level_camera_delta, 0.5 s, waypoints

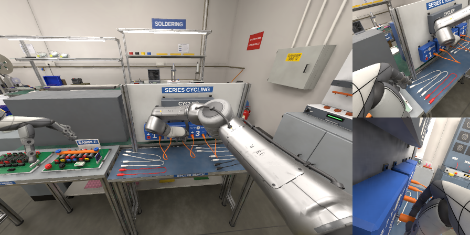R 40 448 605, 25 90 35, 96 -26 0, 0, tips 18 40 121, 19 63 123, 7 48 68, -11 46 60. L -433 280 333, 33 94 -10, -26 -1 -96, 104, tips 9 10 133, 25 -112 135, 6 -113 135, -11 -113 131. Base. Camera 1340, 0 44 90, 100 0 0

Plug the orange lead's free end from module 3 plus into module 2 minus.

R500500506t503531484i506470479m500500500r500500500 L500500500 B500500500
